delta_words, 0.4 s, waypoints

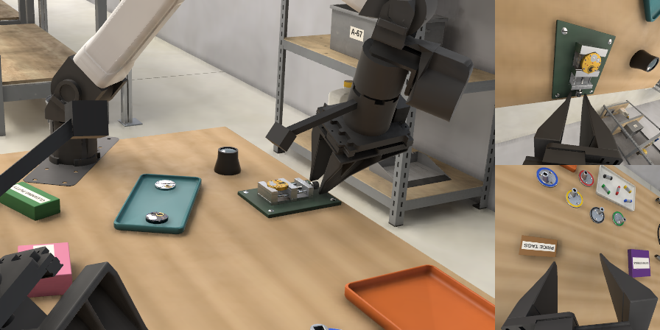R -71 284 426, 60 79 9, 68 -44 -59, 75. L 106 375 965, -10 91 41, -43 -41 80, 21. Camera 397, 1 35 94, 100 -4 0

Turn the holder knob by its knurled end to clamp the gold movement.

R right 0 L close 9
